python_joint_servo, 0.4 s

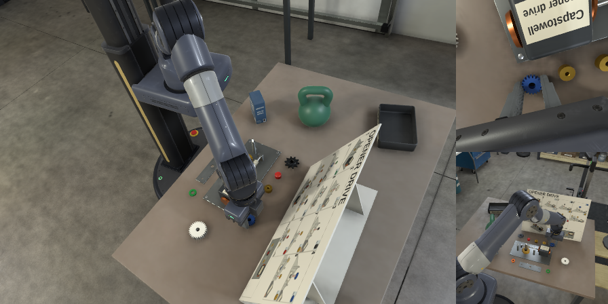R joints 40 64 62 0 54 -34, 495 -368 751, 0 -1 -100, 10 99 -1, 30. Torso joints 451. Base. Camera 754 -677 1541, -42 48 -77, 86 48 -17
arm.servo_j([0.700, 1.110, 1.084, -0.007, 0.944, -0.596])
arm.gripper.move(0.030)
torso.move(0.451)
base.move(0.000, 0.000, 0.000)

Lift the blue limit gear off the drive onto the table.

arm.servo_j([0.700, 1.115, 1.083, -0.007, 0.941, -0.595])
arm.gripper.move(0.045)
